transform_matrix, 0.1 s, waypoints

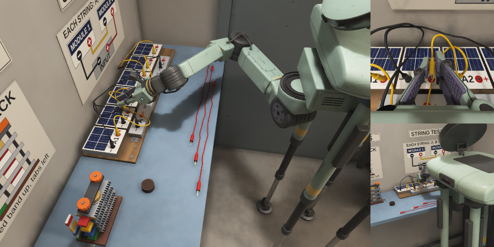R 831 -42 86, 82 -5 -57, -6 -100 0, 11. Camera 499 699 806, 8 -67 -74, -99 -12 -1
matrix: 0.574 -0.059 0.817 0.831 -0.034 -0.998 -0.048 -0.042 0.818 -0.001 -0.575 0.086; gripper: 0.011

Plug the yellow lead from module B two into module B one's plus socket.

matrix: 0.576 -0.063 0.815 0.831 -0.038 -0.998 -0.050 -0.042 0.816 -0.002 -0.578 0.084; gripper: 0.008
